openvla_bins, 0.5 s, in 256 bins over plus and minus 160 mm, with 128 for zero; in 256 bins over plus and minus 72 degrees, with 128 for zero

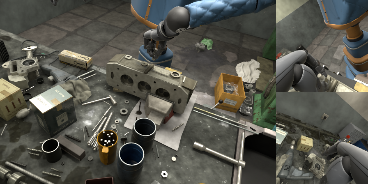R -261 -353 763, -9 73 68, -87 28 -41, 96, tips 17 -13 122, 29 106 124, 6 107 125, -18 107 121. L 67 -153 797, -5 68 73, 54 63 -55, 6, tips 16 -35 124, 25 -60 126, 6 -54 124, -14 -43 56. Camera 647, 9 -73 -68

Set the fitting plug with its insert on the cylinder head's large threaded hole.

128 128 128 128 128 128 255 128 128 128 128 128 128 128 128 128 128 128 128 181 152 118 132 104 106 0 128 128 128 128 129 127 128 128 128 128 128 128
